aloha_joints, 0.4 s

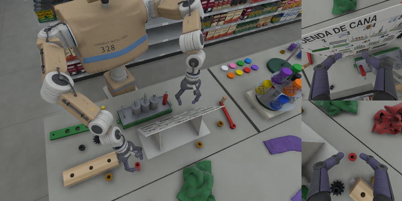R joints 96 17 -128 57 -31 11 -153, 627 -213 133, 45 22 -87, 44 -90 0, 40, tips 0 -29 146, 0 28 147. L joints 114 6 -115 61 -67 23 -146, 545 131 276, 24 -11 -97, -43 -90 0, 51, tips 0 34 146, 0 -34 147. Torso joints 594. Base. Camera 783 -275 944, -43 33 -84, 56 83 3
[1.987, 0.099, -2.007, 1.069, -1.173, 0.406, -2.551, 0.40, 0.000, 0.034, 0.146, 0.000, -0.034, 0.147, 1.667, 0.300, -2.240, 1.001, -0.547, 0.190, -2.667, 0.32, 0.000, -0.029, 0.146, 0.000, 0.028, 0.147, 0.594, 0.000, 0.000, 0.000]

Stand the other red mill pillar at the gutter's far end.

[1.987, 0.098, -2.008, 1.068, -1.173, 0.406, -2.551, 0.41, 0.000, 0.034, 0.146, 0.000, -0.034, 0.146, 1.577, 0.271, -2.255, 0.914, -0.500, 0.192, -2.681, 0.32, 0.000, -0.029, 0.146, 0.000, 0.028, 0.147, 0.594, 0.000, 0.000, -0.001]
